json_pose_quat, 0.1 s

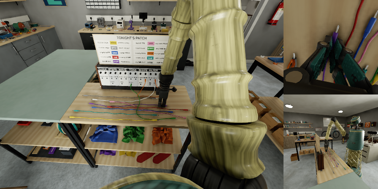R 514 -529 17, 0 0 -100, -70 71 0, 8. Base. Head -37 40. Camera 117 -51 622, 61 -46 -65, -60 -80 0
{"arm": {"position": [0.514, -0.529, 0.017], "rotation": [0.000, 0.378, -0.926, 0.000], "gripper": 0.008}, "base": [0.000, 0.000, 0.000], "head": [-0.645, 0.705]}

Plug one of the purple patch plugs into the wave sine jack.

{"arm": {"position": [0.514, -0.530, 0.025], "rotation": [0.000, 0.378, -0.926, -0.001], "gripper": 0.000}}
